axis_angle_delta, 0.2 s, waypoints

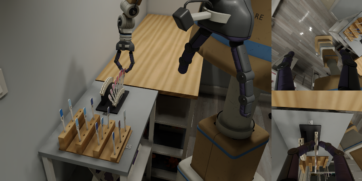R 124 -603 128, 17 22 -96, -71 70 4, 8, tips 0 -12 145, 0 13 146. L 369 177 536, 0 0 -100, 0 -100 0, 126, tips 0 75 146, 0 -74 147. Base. Camera 672 441 770, -43 -72 -54, -87 50 2

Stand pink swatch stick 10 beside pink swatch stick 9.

right position: -0.2 -0.1 0.5; rotation: -0.99 -0.14 0.00 0.7; gripper: 1.8; thumb: 0.0 -0.6 0.1; index: 0.0 0.5 0.0
left position: 0.0 0.0 0.0; rotation: -0.52 -0.85 0.04 0.1
base: 0.0 0.0 0.1
